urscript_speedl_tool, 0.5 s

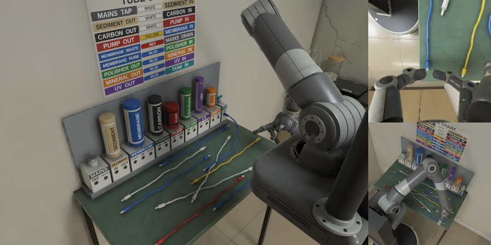R 448 770 987, -5 100 5, -67 -7 74, 13, tips 0 -20 158, 30 124 157, 0 17 160, -30 124 158. Base. Camera 1715, 0 55 84, 100 0 0

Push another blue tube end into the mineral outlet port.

speedl(in_tool([0.024, -0.011, 0.125, 0.00, 0.00, -0.01]), a=5)
rq_move(233)
set_thumb([0.000, 0.000, 0.000])
set_index([0.000, 0.000, 0.000])
set_middle([0.000, 0.000, 0.000])
set_ring([0.000, 0.000, 0.000])
set_base([0.000, 0.000, 0.000])
